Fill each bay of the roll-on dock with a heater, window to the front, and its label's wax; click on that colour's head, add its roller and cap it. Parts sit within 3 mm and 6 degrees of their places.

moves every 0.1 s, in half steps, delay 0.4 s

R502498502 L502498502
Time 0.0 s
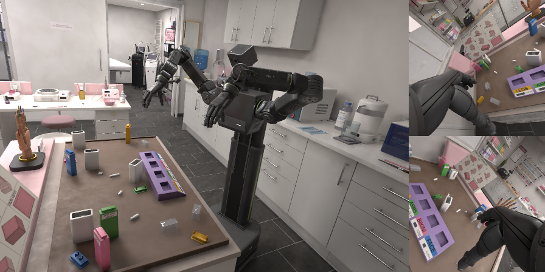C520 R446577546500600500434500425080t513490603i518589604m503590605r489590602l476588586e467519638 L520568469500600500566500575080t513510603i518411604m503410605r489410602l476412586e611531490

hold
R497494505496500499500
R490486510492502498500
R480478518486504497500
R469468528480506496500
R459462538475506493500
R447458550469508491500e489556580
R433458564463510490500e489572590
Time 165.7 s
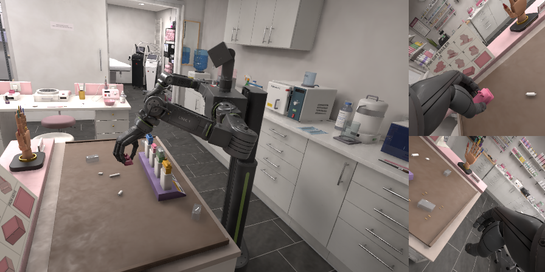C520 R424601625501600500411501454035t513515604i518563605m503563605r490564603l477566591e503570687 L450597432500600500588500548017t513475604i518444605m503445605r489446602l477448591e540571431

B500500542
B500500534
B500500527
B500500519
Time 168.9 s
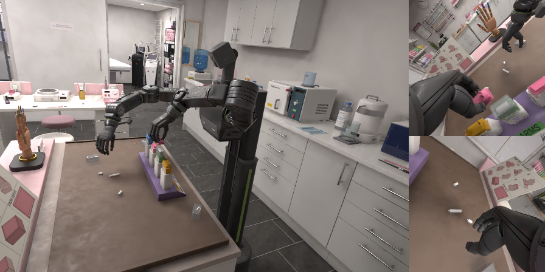C520 R401632505501600501490501401030t513518605i518561605m503561605r490561603l477563591e432578594 L463597489499600498589502545017t512475604i518445605m503445605r490446602l477448591e533534444

L478562577502510502500
R500502498500498502500 L488544547
L495526523
hold
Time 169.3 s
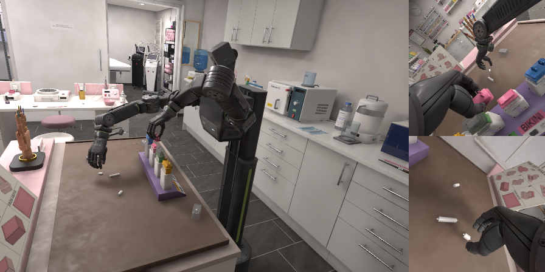C520 R399639490501600500502500400030t513518605i518561605m503561605r490561603l477563591e438584574 L456605507499600498592502539017t512475604i518445605m503445605r490446602l477448591e514529457

L502504502
hold
hold
hold
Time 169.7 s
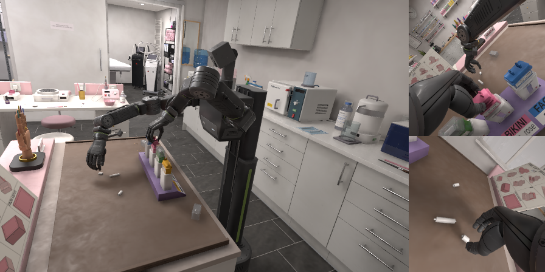C520 R399640490500600500503500400030t513518605i518560605m503561605r490561603l477563591e438585573 L455611513498600499593502536017t512475604i518445605m503445605r490446602l477448591e507532461

hold
hold
R504498503
L504498501
hold
R504498503
Lt502480493r500502499
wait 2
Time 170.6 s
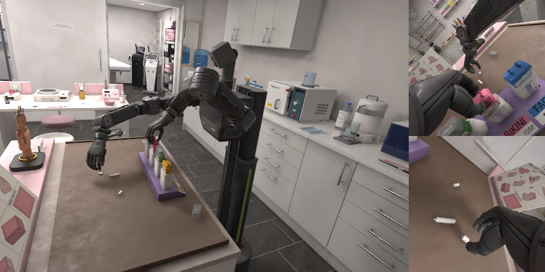C520 R399640490500600500503500400030t513518605i518560605m503561605r490561603l477563591e438585573 L455611513498600499593502536017t512475604i518445605m503445605r490446602l477448591e507532461

L502500500
L500502500500498500500
L500506500
L500510500
L502512500500498500500
L502514500
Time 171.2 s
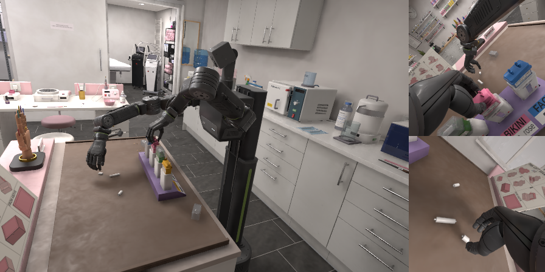C520 R399640490500600500503500400030t513518605i518560605m503561605r490561603l477563591e438585573 L455611512498600499593502536017t513475604i518445605m503445605r490446602l477448591e507532461

L502514502
L502514502
L502514502
L502514500
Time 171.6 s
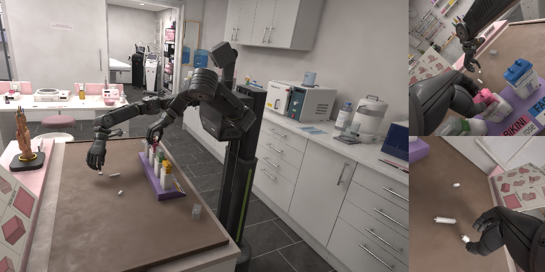C520 R399640490500600500503500400030t513518605i518560605m503561605r490561603l477563591e438585573 L455613512498600499593502537017t513475604i518445605m503445605r490446602l477448591e506533461

L502514500
L502518500
L502524500
L502528500e489512504
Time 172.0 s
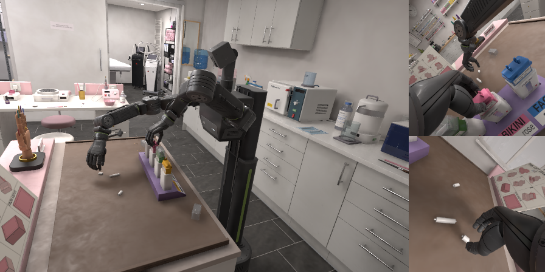C520 R399640490500600500503500400030t513518605i518560605m503561605r490561603l477563591e438585573 L454615512498600499593502537017t513475604i518445605m503445604r490446602l477448591e505534461

L502528500
L502524500
L502518500
L502514500
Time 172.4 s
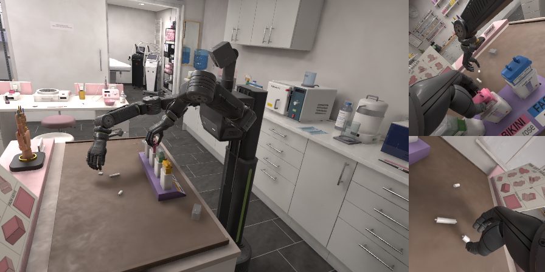C520 R399639490500600500503500400030t513518605i518560605m503561605r490561603l477563591e438585573 L454616512497600499593503538017t513476604i518445605m503445604r490446602l477448591e504535461

L502508500
L502504500
L504502501
hold
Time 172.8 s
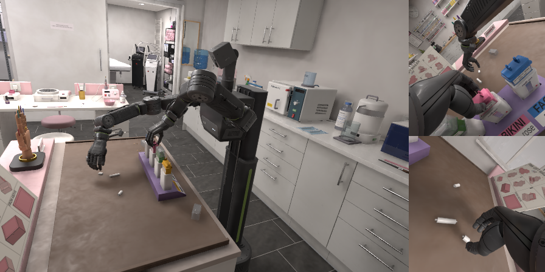C520 R399640490500600500503500400030t513518605i518560605m503561605r490561603l477563591e438585573 L454616512497600499593503538017t513476604i518445605m503445604r490446602l477448591e504535462

hold
R504500503 Lt502480493i500511497
R504510501500502500500 L502502500t501490498i500506499m500502500r500501500
R502522500 L502500500t500501500i499500500m500501500r500499500
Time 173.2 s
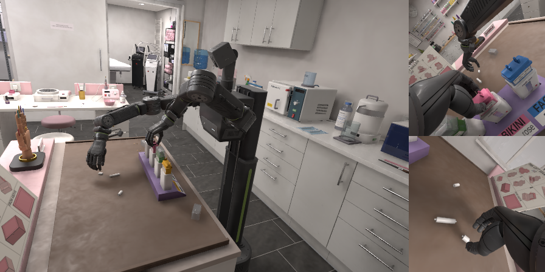C520 R399640490500600500503500400030t513518605i518560605m503561605r490561603l477563591e438585573 L454615512498600499593502537017t513476604i518445605m503445604r490446602l477448591e505534462

R502536498 Li500499500m500499500l500499500
R502542498t500503500i500497500m500497500r500496500l500496500 L502500500t500501500i500498500m500498500r500498500l500498500
R504538501t500505500i500495500m500495500r500494500l500494500 Lt500502500i500498500m500497500r500497500l500497500
R504528503t500505500r500494500 L502496500t500503500i500497500m500496500r500496500l500496500
Rt500505500i500495500m500495500r500494500l500495500 L502480502t500507500i500495500m500495500r500493500l500489500
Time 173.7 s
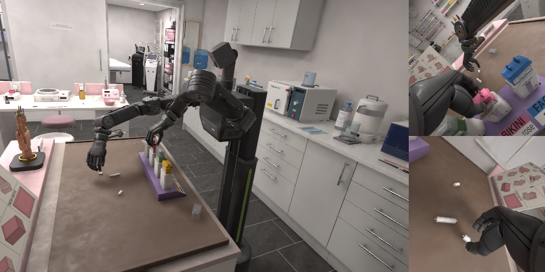C520 R399642490500600500502500400030t513518605i518560605m503561605r490561603l477563591e439587572 L454615512498600499593502537020t513477604i517444605m503445604r489445602l477448591e505534462

Rt500504500i500495500m500495500r500494500l500495500 L502460500m500495501
Rt500504500i500495500m500495500r500494500l500495500 L501438496500502500500t500504500i500497500
Rt500505500i500494500m500495500r500494499l500495500 L497426487500504500500l500497500e546466485
Rt500506500i500494500m500495500r500494499l500495500 L486436462500512498500i500499500e556480469
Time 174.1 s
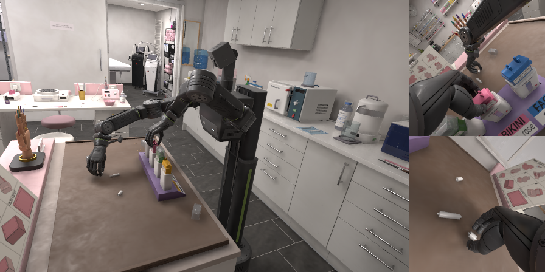C520 R399648490500600500502500400021t513522605i518556605m503556605r490555603l477557591e440590571 L454615512498600499593502538025t513480604i518441605m503441604r489442602l477444592e505534461

R502502500t500507500i500494500m500495500r500494500l500495500 L475456435500520498500t500498500i500502500m500502500r500502500l500502500
Rt500508499i500494500m500495500l501495500 L465496413500526498500t500495500i500503500m500501500
R504500501500502500500t500504499i500497500m500494500r500497500l501495500 L462530400500528500500t500498500i500502500m500502500
R509488506500506502500t500510497i499497498m500499499r500497500l500495500 L459560395500528500500t500497500i500502500
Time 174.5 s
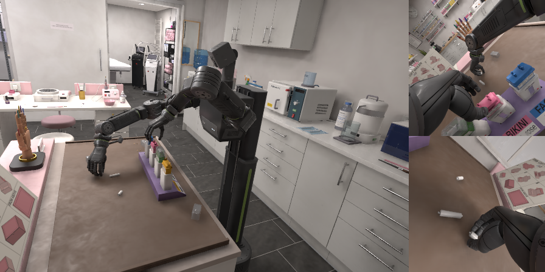C520 R399648490500600500502500400014t513524605i518551606m503551605r490549602l476552591e440590570 L454607512498600499593502537034t513484604i518438605m503437605r489437602l477435592e510530460

R519470518500514502500t501515495i499495497m501499498 L459574395500530500500t500501500i500499500
R537440538498526500500t501519493i499492496m501498497 L460580398500530500500e524586446
R555414557498536500500t501517495m501495498 L462580398498530502500i500499500e521592451
R571400570498544498500t501515495m500494497 L462580398498530502500e515592460
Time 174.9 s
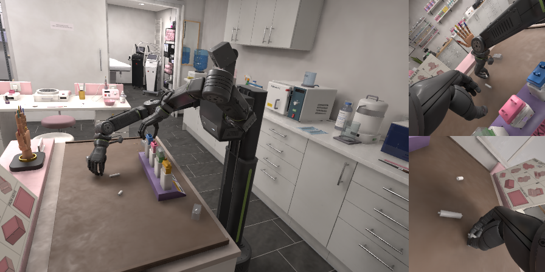C520 R399648490500600500501500400008t513525606i518546606m503546606r490543602l477545592e440589571 L448605497499600500597501522029t513481604i518440605m503439605r489439602l477437592e520536448

R578396574498548498500 L461582396500530500500
R578396576500550498500e493392591 L461582396500530500500e495576483
R576396573500550498500e504402578 L462582400500528500500e488572489
R574394575500550498500e510414568 L468574418500524502500
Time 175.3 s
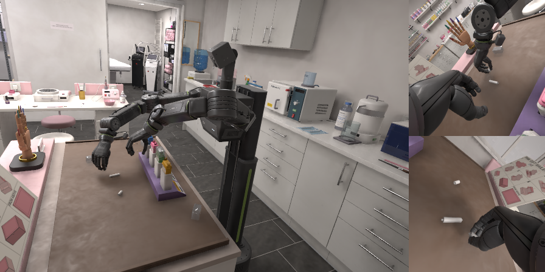C520 R403640494499600500489500401007t513529605i518548606m503549606r490541602l476543591e434582584 L442616482500600500600500507030t513482604i518439605m503440605r489439602l477437592e523547441

R575394573500550498500e515422563 L476564440500516502500
R574396575500550498500e519428553 L486544468498510502500
R574404575502550498500 L494524489
R574430575502550500500
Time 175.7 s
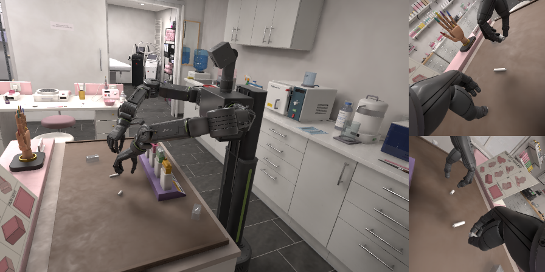C520 R416623506499600500462499407006t513528605i518548606m503548605r490541602l477543591e432564601 L435630464501600501599499490030t513482604i518439605m503440605r489439602l477437592e524559437

R575460573502550500500e522446523 L502502502
R571498570502550500500e522444511
R566524567502546498500e523442497
R552532552502536498500e519452488
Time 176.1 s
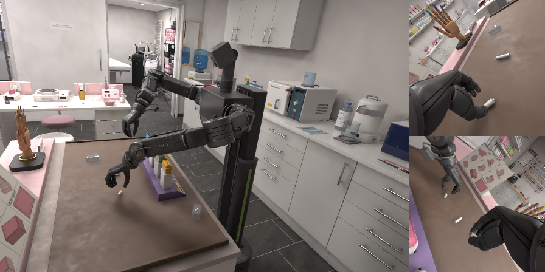C520 R429605519500600499435499424006t513528605i518548606m503548605r490541602l477543591e435550613 L432639456501600500598499482030t513482604i518439605m503440605r489439602l477437592e522566437

R535526536502524498500e513466486
R518514520502514500500e506482489
Re501494494
hold
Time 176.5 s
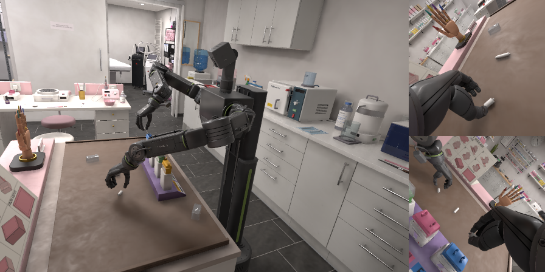C520 R441604530500600499417499444006t513528605i518548606m503548605r490541602l477543591e439541614 L432639456501600500598499482030t513482604i518439605m503440605r489439602l477437592e522566437

R502498502500500500500t502514495i499490496
hold
hold
R502500500505500503500e505486485
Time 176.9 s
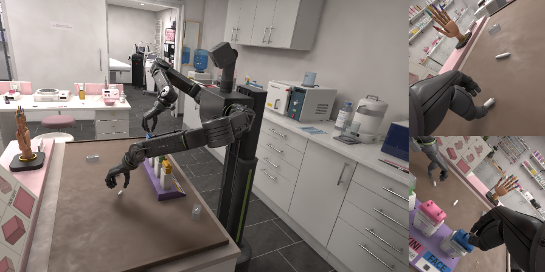C520 R444607534500600500412500452006t513528605i518548606m503548605r490541602l477543591e440539613 L432639456501600500598499482030t513482604i518439605m503440605r489439602l477437592e522566437

R502502498513502507500e515466460
R503504496522502511500e523448437
R505506495528502514500e532440425
R503506495530502514500e538440418
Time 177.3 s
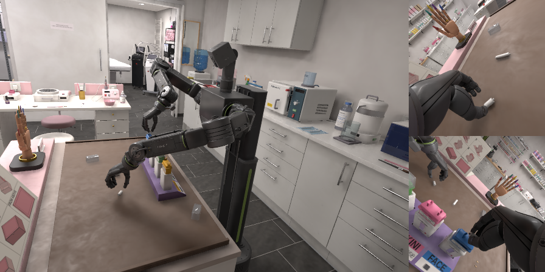C520 R444607534500600500413500451006t513528605i517547606m503548605r490541602l477543591e440538613 L432639456501600500598499482030t513482604i518439605m503440605r489439602l477437592e522566437

R503504496530502514500
R502504498524504513500e528470434
R502508500
R502510500
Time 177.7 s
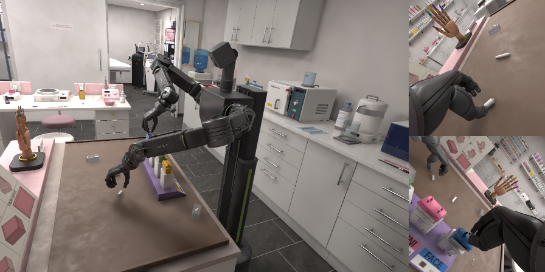C520 R444608533494599512412500452006t513528605i517547606m503548605r490541602l477543591e445529602 L432639456501600500598499482030t513482604i518439605m503440605r489439602l477437592e522566437

hold
hold
R504500499
R505500497495498497500
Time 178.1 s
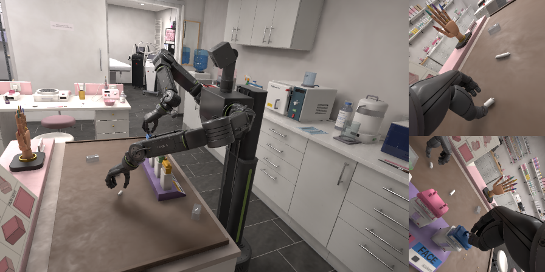C520 R444609533488596525411501454006t513528605i517547606m503548605r490541602l477543591e448525593 L432640456501600500598499482030t513482604i518439605m503440605r489439602l477437592e522566437

R502500498485500493500
R499500504476500489500
R498502508474500486500
R498502508474500486500
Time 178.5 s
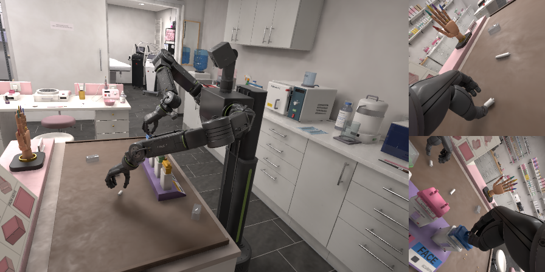C520 R444610533488596525411501454006t513528605i517547606m503548605r490541602l477543591e448526593 L432639456501600500598499482030t513482604i518439605m503440605r489439602l477437592e522566437

R500502508476500489500
R501502506481500492500
R501504506e495508523
R499504504495500497500
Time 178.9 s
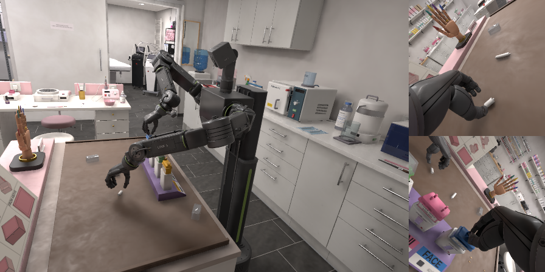C520 R444610532493599515411500454006t513528605i517547606m503548605r490541602l477543591e446528599 L432639456500600500598499482030t513482604i518439605m503440605r489439602l477437592e522566437

R499506504
hold
R502506502t501514496
R502504502
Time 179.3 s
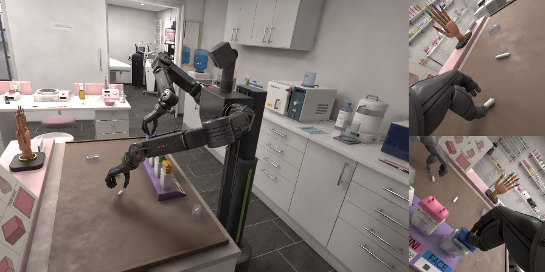C520 R444611533498600504411500454006t513528605i517547606m503548605r490541602l477543591e444531606 L432639456501600500598499482030t513482604i518439605m503440605r489439602l477437592e522566437

hold
hold
Rt501511497i500493498m501496499 L502510502502498500500
R502496502t500504499i500497499m500499499 L502522502502496500500
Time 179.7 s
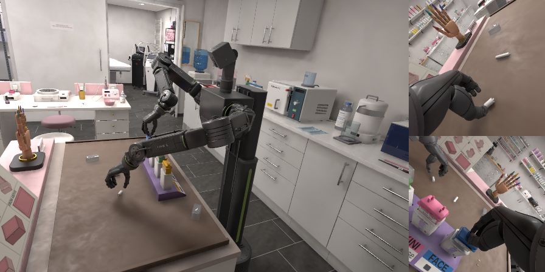C520 R444612533499600503411500454006t513528605i517547606m503548605r490541602l477543591e444531606 L432639456501600500598499482030t513482604i518439605m503440605r489439602l477437592e522566437

Rt500499500i500501500m500501500r500501500l500501500 L502536502
Rt500499500i500501500r500502500l500502500 L502544502500496502500t500498500i500503500m500503500r500503500l500503500
Rt500498500i500502500m500502500r500503500l500503500 L502540500t500496500i500505500m500505500r500505500l500505500
R502496502t500498500i500502500m500503500r500503500l500503500 L502530500i500505500m500505500r500505500l500505500
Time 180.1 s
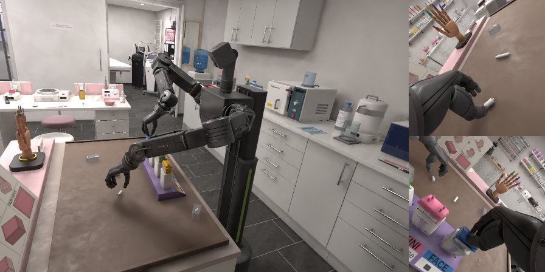C520 R444612533499600503411500454007t513528605i517547606m503548605r490541602l477543591e444531606 L432640456500600500598500482030t513482604i518439605m503440605r489439602l477437592e522567437

R502478502t500495500i500506500m500506500r500507500l499507500 Lt500496500i500505500m500505500r500505500l500505500
R496460507500498500500t500495500i500508500m500507500r500510500l500511500 Lt500497500i500505500m500505500r500505500l500505500
R479446520500496500500t500496499r500513500l500510500 Lt500497500i500505500m500505500r500505500l500505500
R461450539500492500500t500502499i500501499m501500500r500507500 L504502503t500497501i500506500m500505500r500505500l500505500
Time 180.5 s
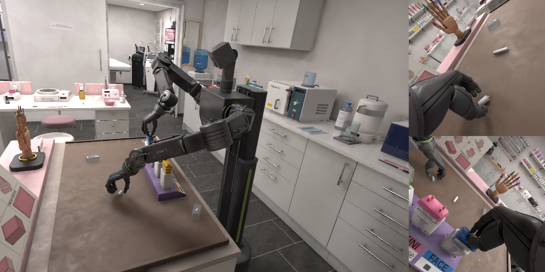C520 R444612533499600503411500454011t512526605i517549606m503550605r490543602l477545591e444531607 L432647456500600500599500484024t513480604i518442605m503443605r489442602l477441592e520570438

R447484556498488500500t500497499i500504499m500504500r500508500l500508500 Lt500497500i500508499m500505500r500505500l500505500
R442528570498486500500t500492500i500509500m500509500r500511500l500512500e488564604 Lt500496500i500509499m500505500r500505500l500505500
R446564581498486500500t500488500i500513500m500513500r500512500e481598608 Lt500494500i500509499m500505500r500505500l500505500
R451582586498486500500r500510500l501507500e486626616 L504500503t500499500i500507499m500501500r500505500l500505500
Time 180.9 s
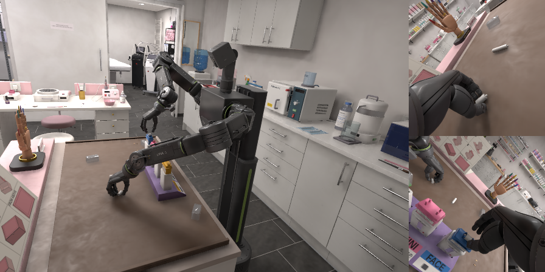C520 R442605535499600503412500452023t512521605i517557606m503557605r490554602l476555591e446529614 L432648456499600500599501484016t513476604i518445606m503449605r489448602l477447592e520571438

R462588592498486500500r500505500l501504500e503632619 L504490503t500498499m500502499r500506500l500506500
R470590596498486500500l500504500e525634622 L505474505500498498500t500493497m501503498
R479588602500486500500e548624621 L510446519500494500500t501486496i499505498m501504498
R487588608500486500500e568606613 L519422537500488500500t502484495i499506497
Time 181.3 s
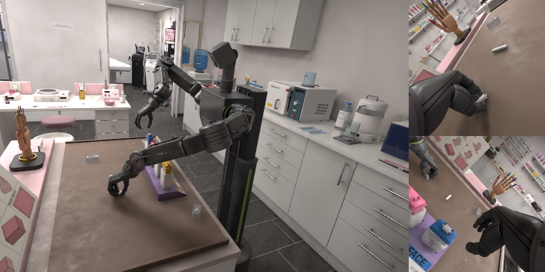C520 R433610546499600502416500446040t512513604i517566605m503566605r490566602l476567592e444543632 L432648456499600500599501484008t513474605i518452606m503453606r489454602l477453592e520570438

R495582611500486500500e584588606 L528408561500482500500i499507497m500504498
R502572609498486500500 L534404579500478500500i499509497m500505498r500501500
R504552587 L538402590500474500500m500506498
R504532558500494500500 L539402594500474500500t501487496
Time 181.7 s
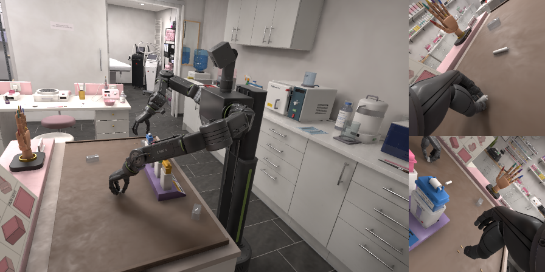C520 R427625562500600500421500439046t512510604i517569605m503569605r490570602l477571592e450564653 L432643458500600500599500486007t513473604i518453606m504453605r489459602l476458592e522566437

R504514529 L539402594500472500500e495444515
L539404594500472498500e485436523
L541404595500472498500
L541406597500474498500
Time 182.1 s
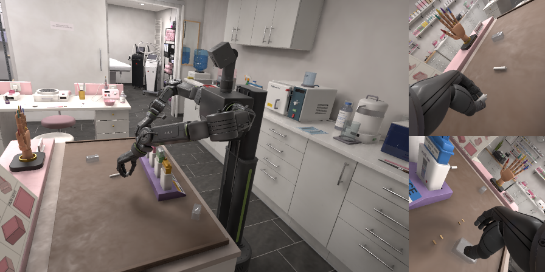C520 R427636579500600499426500433046t512510604i517569605m503569605r490570602l477571592e464573666 L438627471499600500600501499006t513472604i517452606m503453606r489460602l477458592e525558437

L543422595500474500500
L543442595500474500500e459440549
L541480595500472500500e446438562
L540512592500474498500e438434579
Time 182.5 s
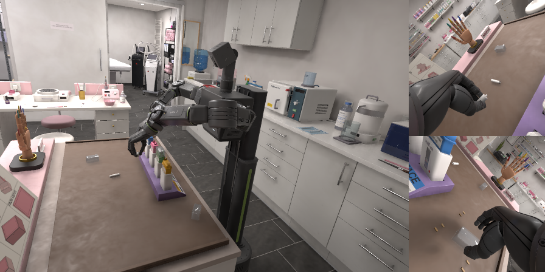C520 R427637581500600500426500433046t512510604i517569605m503569605r490570602l477571592e466574667 L444611486500600500599500515006t513472604i517453606m503454606r489460602l477458592e522548441

L533528576500478498500e443442578
L526526559500484498500e456460564
L518514532500490500500
hold
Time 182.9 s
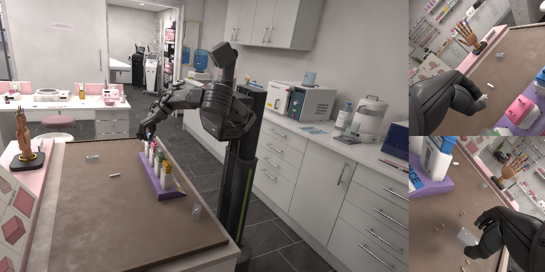C520 R427637581500600500426500433046t512510604i517569605m503569605r490570602l477571592e466574667 L451603502499600500595501531006t513472604i517453606m503454606r489460602l477458592e515537451

hold
hold
L502500500
hold
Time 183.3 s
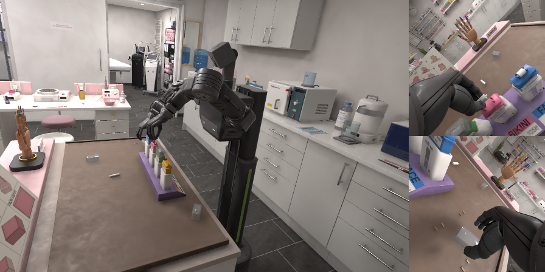C520 R427638581500600500426500433046t512510604i517569605m503569605r490570602l477571592e466574667 L454607512500600499592500539006t513472604i517453606m503454606r489460602l477458592e509532459

hold
hold
R500500498
hold
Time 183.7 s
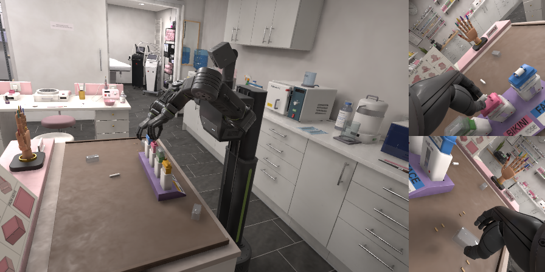C520 R427637581500600500426500433046t512510604i517569605m503569605r490570602l477571592e466574667 L455607512500600500592500539006t513472604i517453606m503454606r489460602l477458592e509532459

hold
R502498498
hold
hold
